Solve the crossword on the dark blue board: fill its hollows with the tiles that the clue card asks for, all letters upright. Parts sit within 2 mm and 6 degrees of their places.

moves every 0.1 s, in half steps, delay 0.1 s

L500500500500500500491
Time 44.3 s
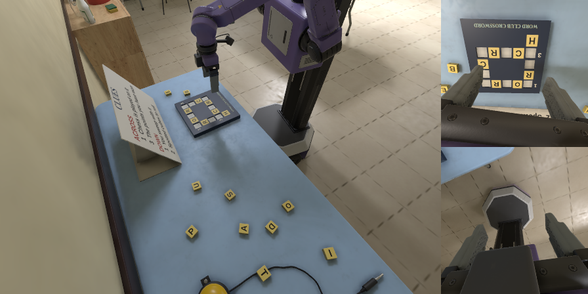C553 R504610517500600500467500595094e514563600 L485629423500600500533500405094e564550440

L490508511500512500500
L475518527500530500484
L451536553500558500500
L430550573500582500483
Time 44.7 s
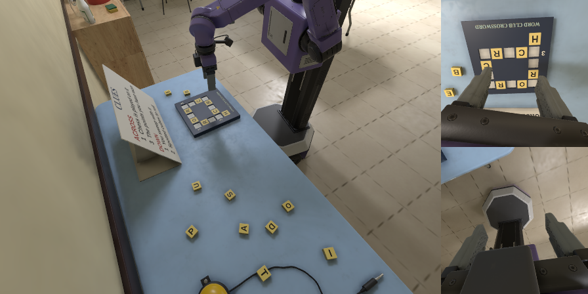C553 R504610517500600500467500595094e514563600 L483631425500600500523500403069e563551440

L416562590500598500500
L410566597500606500492
L407568601501608502500
L406568599501610502500
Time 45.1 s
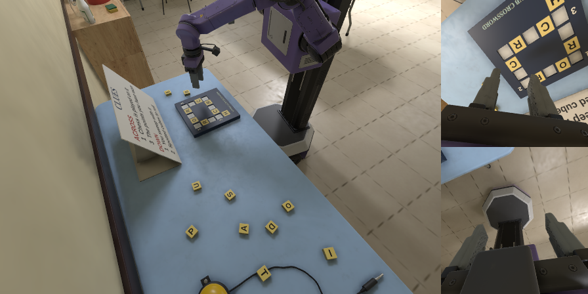C553 R504610517500600500467500595094e514563600 L469641440501600500466500406044e550559440

L414576591501606502500
L426586579501602502500
L448586556501584502500
L471576533501560502500
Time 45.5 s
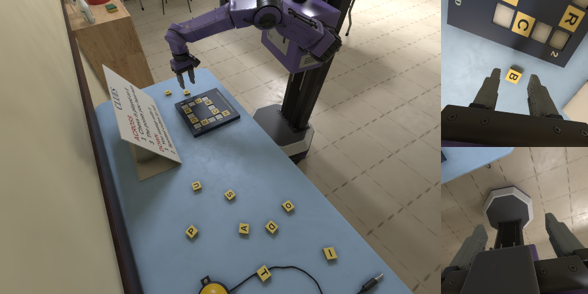C553 R504610517500600500467500595094e514563600 L454654455501600500417501444044e536575443

L486552513501534502500
L495528504
hold
hold
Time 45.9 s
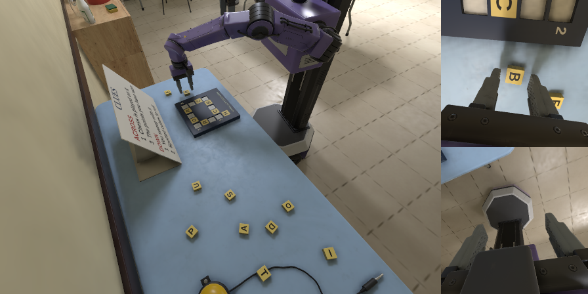C553 R504610517500600500467500595094e514563600 L452663458500600500407501462044e531584444

hold
L500510500
L500520500
L500524500
L500518500
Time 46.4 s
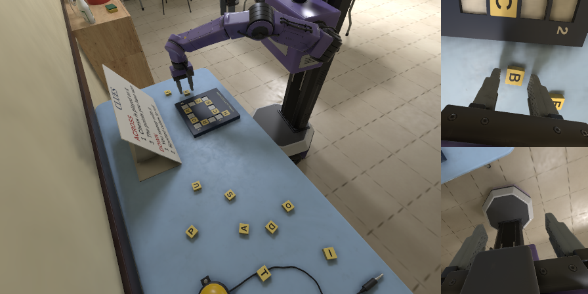C553 R504610517500600500467500595094e514563600 L452665458500600500408500462044e531585444

hold
hold
hold
L500500500500500500460
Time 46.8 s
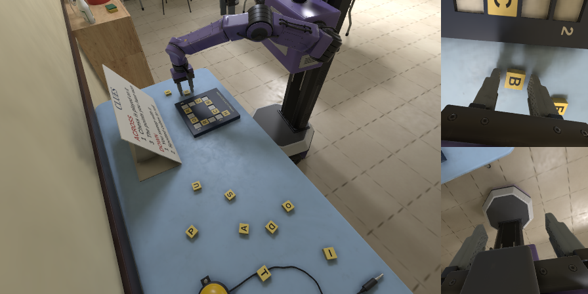C553 R504610517500600500467500595094e514563600 L452667458500600500408500462044e530586444

L499500498500500500460
L500500500500500500471
hold
L500496500
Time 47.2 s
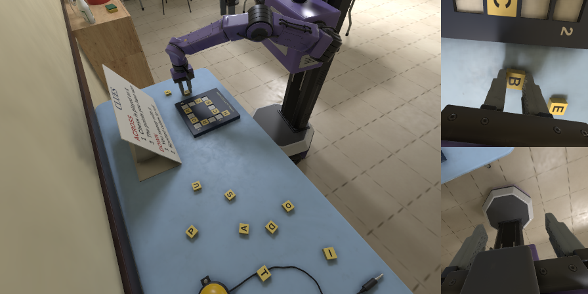C553 R504610517500600500467500595094e514563600 L452667458500600500408500462027e530586444

L500482500
L500464500
L502448499
L502444499
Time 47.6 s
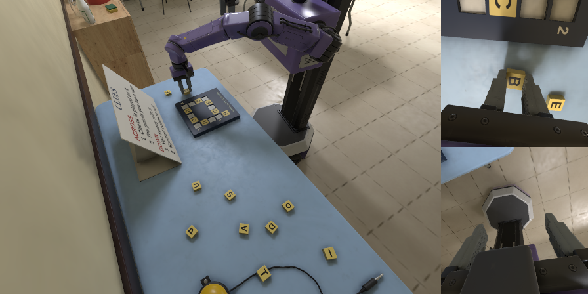C553 R504610517500600500467500595094e514563600 L452663458500600500407500462027e531585444

L502458499
hold
hold
hold
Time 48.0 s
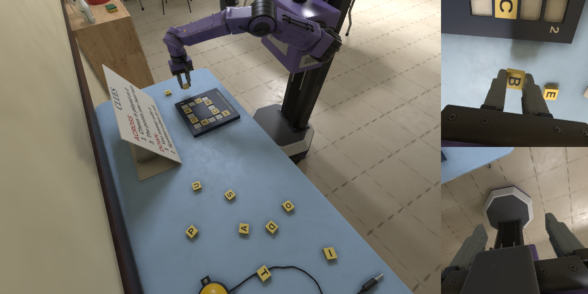C553 R504610517500600500467500595094e514563600 L452657458500600500408500462027e532582444

L506486480500498500500
L513474455
L525468410500494500500
L535478379500494500500
L542486354500492500500
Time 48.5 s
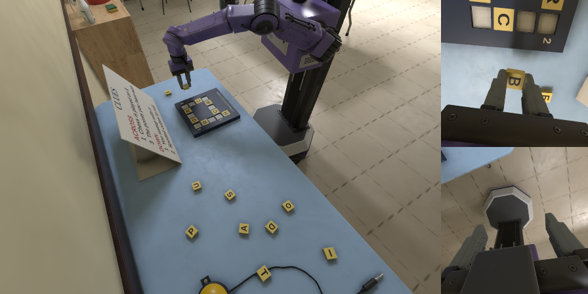C553 R504610517500600500467500595094e514563600 L454653449500600500408500460027e536576437

L545490346500492500500
L545490346500492500500
L546492348499492498500
L543500356499494498500
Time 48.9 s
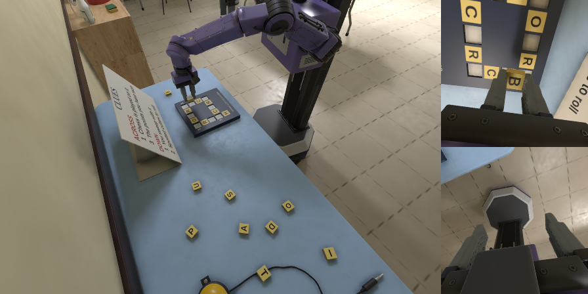C553 R504610517500600500467500595094e514563600 L461651426499600501410500456027e542573427

L537512372497494499500
L525530410
L516542447498496501500
L506538480
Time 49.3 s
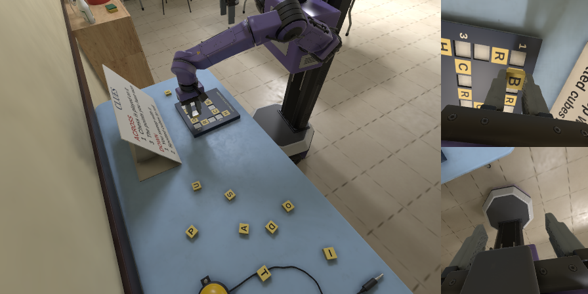C553 R504610517500600500467500595094e514563600 L468653403500600500412500453027e547574417

L501526493
L500512500500500500500
hold
hold
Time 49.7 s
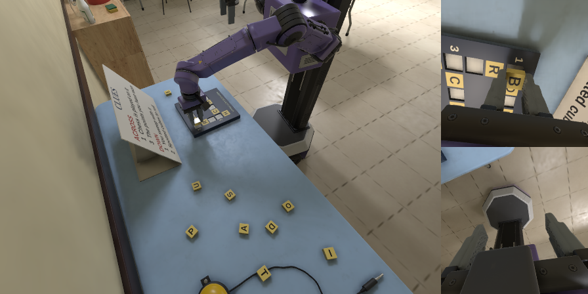C553 R504610517500600500467500595094e514563600 L469658401500600500412500452027e547576415

hold
L499508503
L499516503
L501522502
L500522500
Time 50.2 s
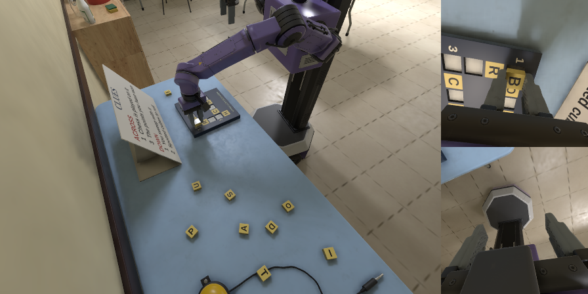C553 R504610517500600500467500595094e514563600 L469660401500600500412500452027e547576415

L500518500
L500514500
hold
hold
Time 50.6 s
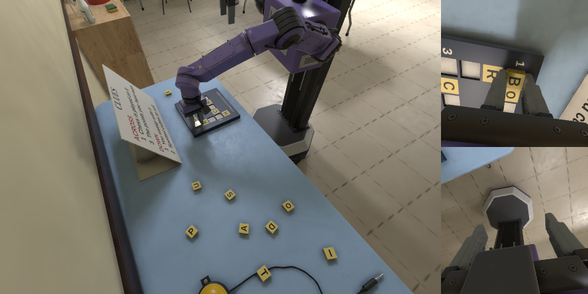C553 R504610517500600500467500595094e514563600 L469663401500600500412500452027e546578415

hold
L500502500500500500513
hold
hold
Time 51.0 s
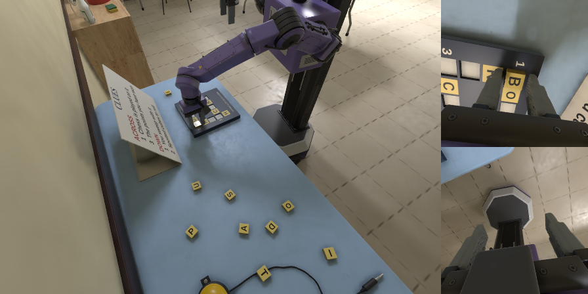C553 R504610517500600500467500595094e514563600 L469663401500600500412500452040e546578415

hold
L500486500
L502466499
L515450485e525478487
L538448459500498500500
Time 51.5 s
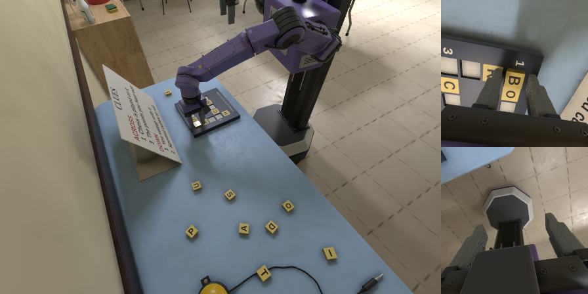C553 R504610517500600500467500595094e514563600 L469662401500600500412500452040e546577415

L563458426
L585474401
L596488387500498500503
L601496382
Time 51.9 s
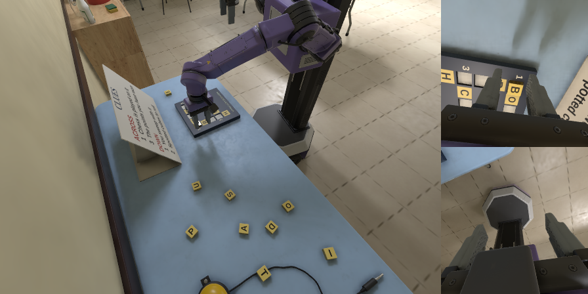C553 R504610517500600500467500595094e514563600 L478654391500600500412500452040e555572409

L603500382
L603500382499498498500
L603500382
L602500380499496498500
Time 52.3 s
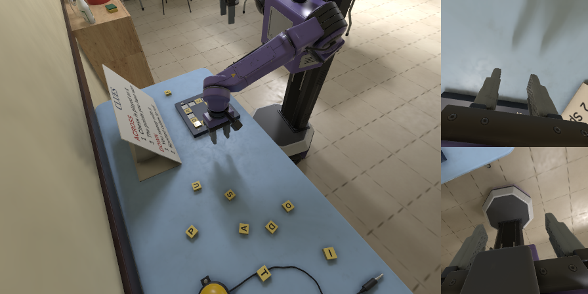C553 R504610517500600500467500595094e514563600 L495653371499600500413499451043e570571400

L602500380e569526458
L602500380
L603500382
L603500382499498498500
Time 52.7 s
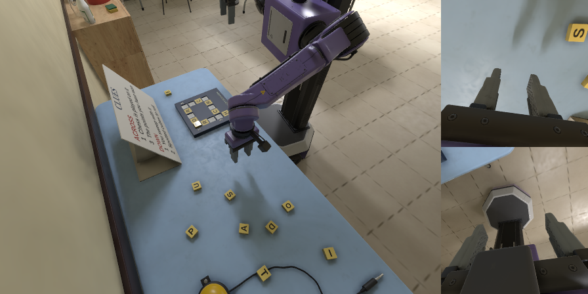C553 R504610517500600500467500595094e514563600 L513653350499600500414500449043e582575393

L603500382
L600502381499496498500
L597512384
L593528390
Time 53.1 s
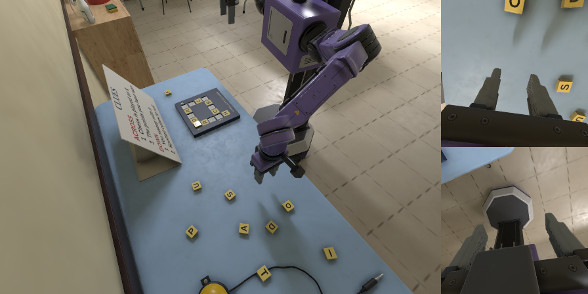C553 R504610517500600500467500595094e514563600 L531654330500600500414500449043e589581388

L574542412498498501500
L548550441
L522544470
L507526490
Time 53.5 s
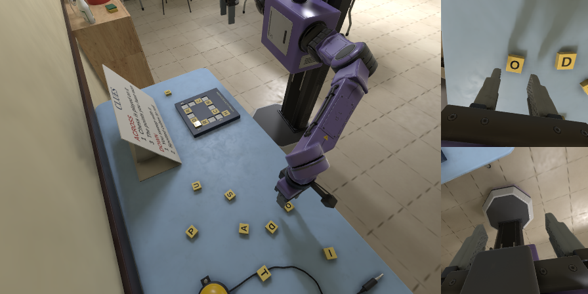C553 R504610517500600500467500595094e514563600 L545660314500600501415500447043e589591384

hold
L500500500
hold
hold
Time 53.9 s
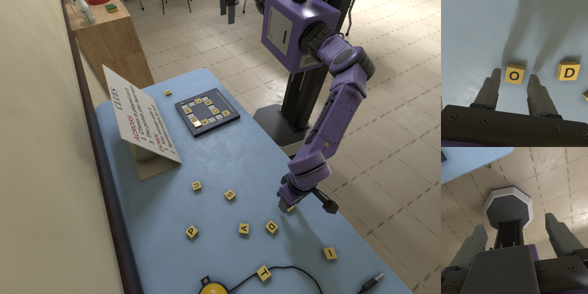C553 R504610517500600500467500595094e514563600 L546663313500600500415500447043e589592383

L500512500
L500522500
L502526499
L499518498500502500500
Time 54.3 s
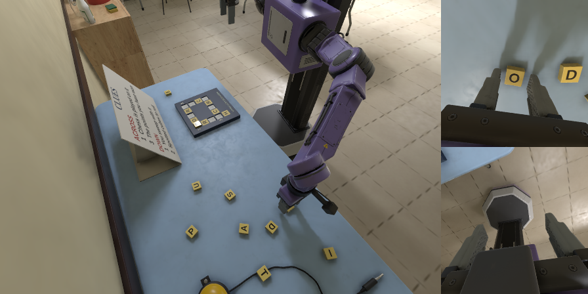C553 R504610517500600500467500595094e514563600 L546665313500600500415500447043e589593383

L499510498
hold
hold
L501498502500500500460
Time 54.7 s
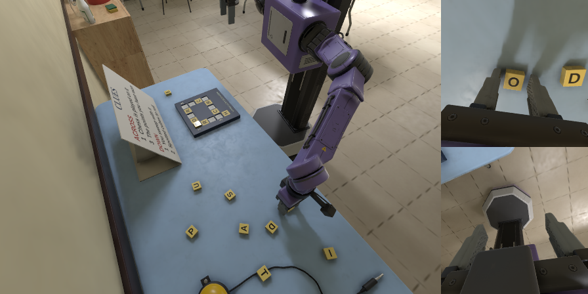C553 R504610517500600500467500595094e514563600 L546667312500600500415500448043e588594383

L501498502500500500460
L500500500500500500463
L500500500
L500496500
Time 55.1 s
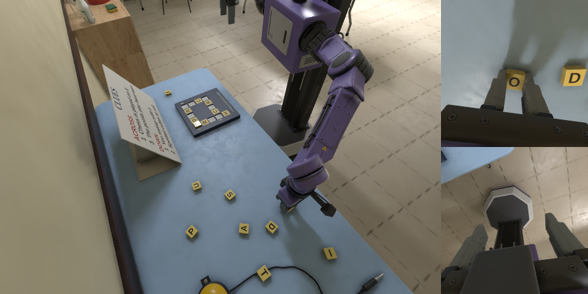C553 R504610517500600500467500595094e514563600 L546667312500600500415500448027e588594383

L500482500
L500464500
L500448500
L501442502
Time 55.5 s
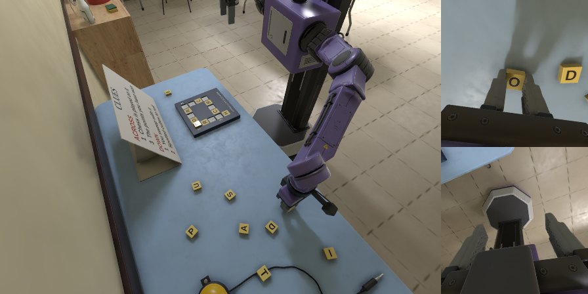C553 R504610517500600500467500595094e514563600 L546662312500600500415500448027e589592383

L501458502
L500478500
hold
hold
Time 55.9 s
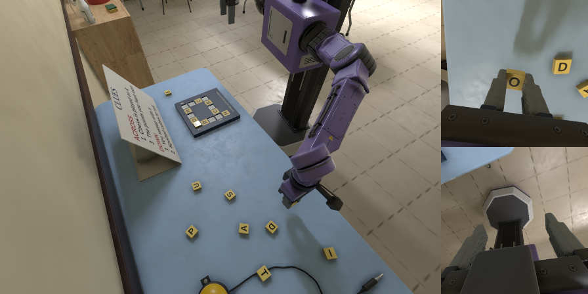C553 R504610517500600500467500595094e514563600 L546657313500600500415500448027e589590384

L500500500
L498496505500498500500
L490488522500490500500
L477478546500480500500e524466509
L455474581500468500500e531446519
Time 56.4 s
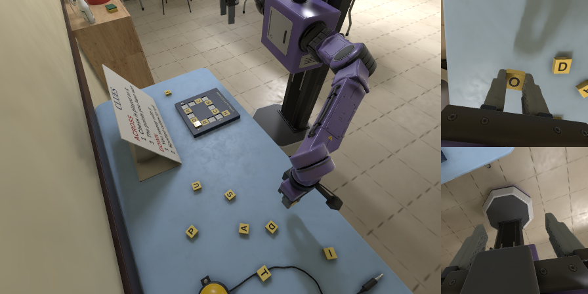C553 R504610517500600500467500595094e514563600 L546657313500600500415500447027e589590384

L441478612500458500500e526432528
L430486632502450499500e510426537
L427492640502448499500e495426542
L426496643503446501500
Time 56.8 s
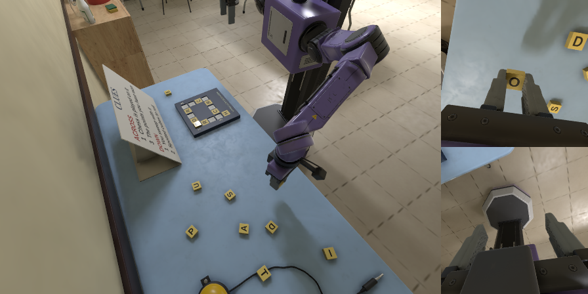C553 R504610517500600500467500595094e514563600 L537653330500600499429499429027e594579389

L426496643503446501500
L426496643503446501500
L424496644502446499500
L424496644502448499500
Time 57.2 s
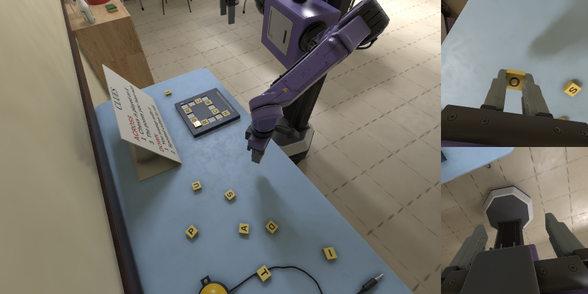C553 R504610517500600500467500595094e514563600 L524652354500600499455499410027e589567397

L422496644502448499500e439454569
L422496644501448502500e438462572
L422498644501446502500
L424498644503446501500
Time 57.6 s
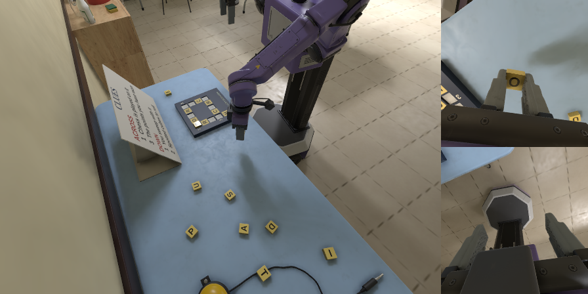C553 R504610517500600500467500595094e514563600 L510651378500600499485499401027e578558409

L422496644503446501500
L422496644503448501500
L422500644501448502500
L426510638502448499500
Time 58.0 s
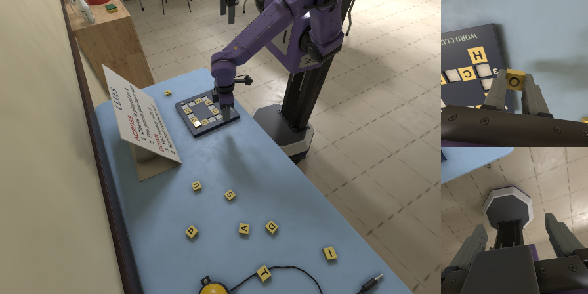C553 R504610517500600500467500595094e514563600 L497651402500600499518499402027e566554424

L431520630502452499500
L448534598503466501500
L465542564501480502500
L484538529
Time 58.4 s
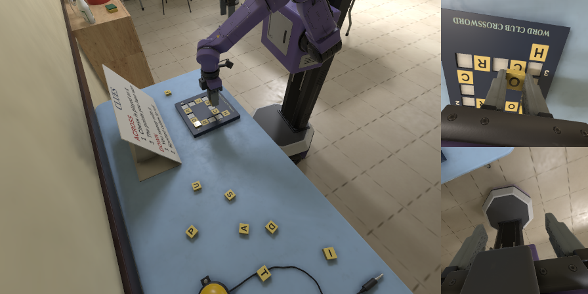C553 R504610517500600500467500595094e514563600 L485654425501600499546499411027e554556440

L494526511
hold
hold
hold
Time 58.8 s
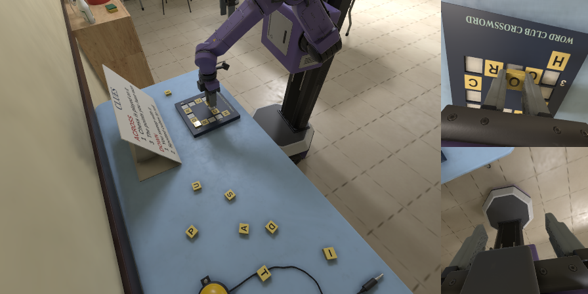C553 R504610517500600500467500595094e514563600 L483659428500600500548500412027e552557441

L501508502
L499518503500502500500
L499524503
L499522503
L500516500
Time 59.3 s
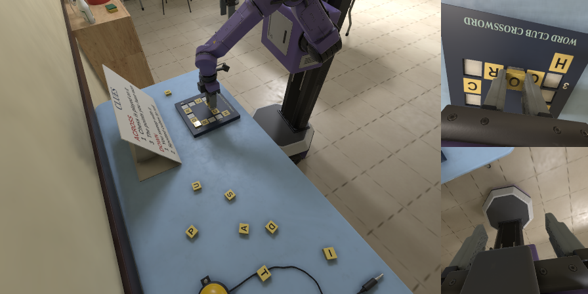C553 R504610517500600500467500595094e514563600 L483661428500600500547500412027e551558441

L502514499
hold
L500504500
hold
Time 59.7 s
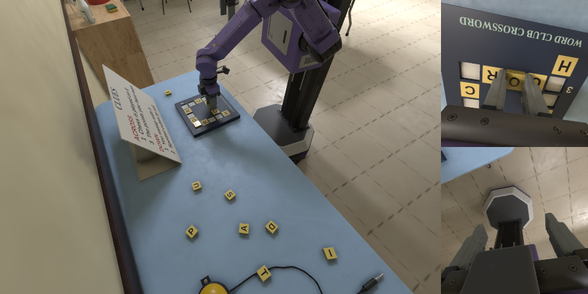C553 R504610517500600500467500595094e514563600 L483663428500600500547500412027e550559441

hold
L500502500500500500513
hold
hold
hold
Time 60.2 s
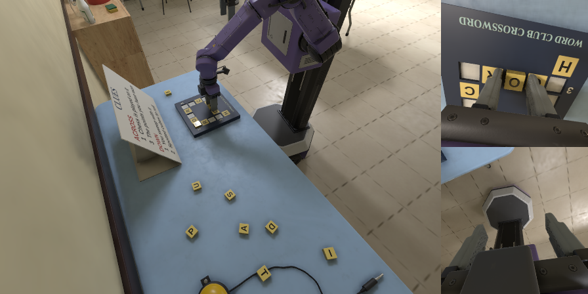C553 R504610517500600500467500595094e514563600 L483664428500600500547500412040e550559441

L500486500500504500500
L500460500500510500500
L496442506500522500504
L489438514500534500500
L480452524500540500500
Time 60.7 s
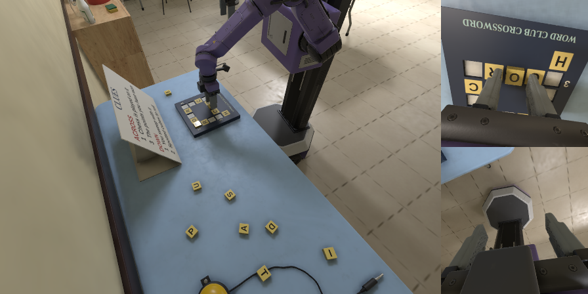C553 R504610517500600500467500595094e514563600 L483659428500600500542500409044e552557441

L473468532500542500500
L475482531500532500500
hold
hold
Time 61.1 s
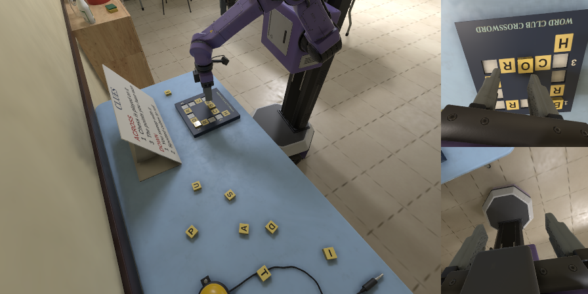C553 R504610517500600500467500595094e514563600 L479652433500600500519500402044e553557440

hold
L500500500
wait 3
B500500501
B504500501
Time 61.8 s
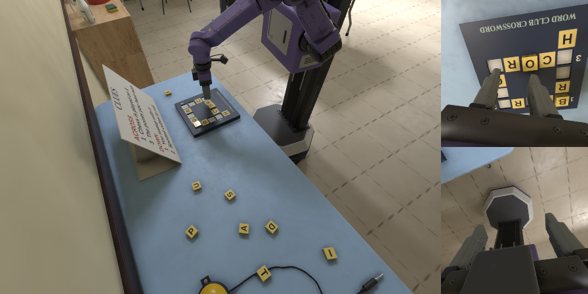C553 R504610517500600500467500595094e514563600 L479652434500600500518500402044e552557440

B515500501
B532500502
B547500502
B556500503
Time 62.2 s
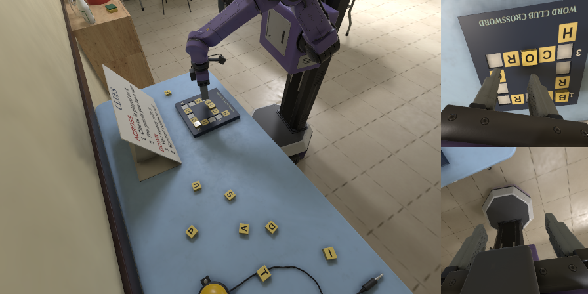C553 R500610515499600500467500594094e509563598 L475651432499600499518500402044e548557438

B558500503
B554500503
B544500502
B529500501
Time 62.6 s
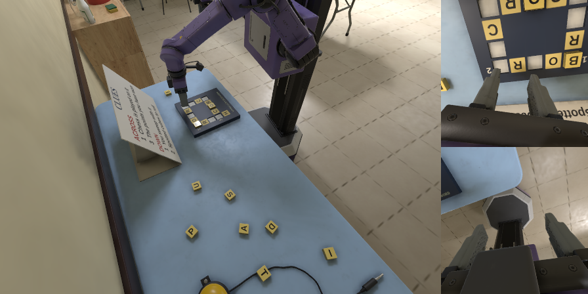C553 R478610507500600500466500594094e487563590 L453652424500600500519500402044e527557431

hold
hold
hold
hold
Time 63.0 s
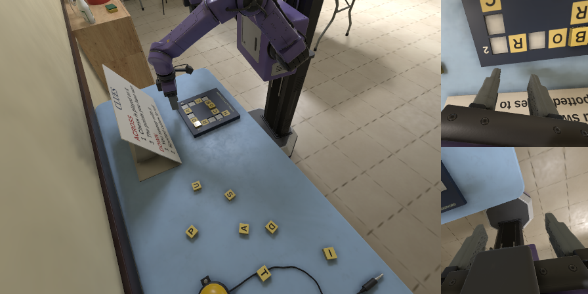C553 R471610504500600500466500594094e480563587 L446652421500600500519500402044e520557428

hold
hold
hold
hold
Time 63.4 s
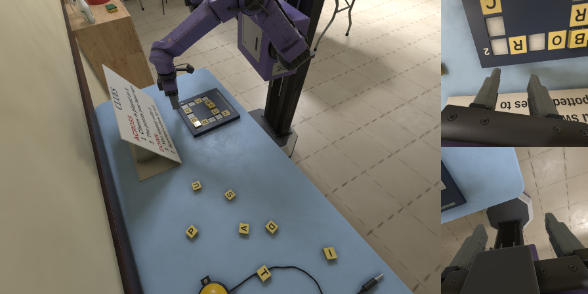C553 R471610504500600500466500594094e480563587 L446652421500600500519500402044e521557428

hold
hold
L487502525500522500500
L474502555500546500500
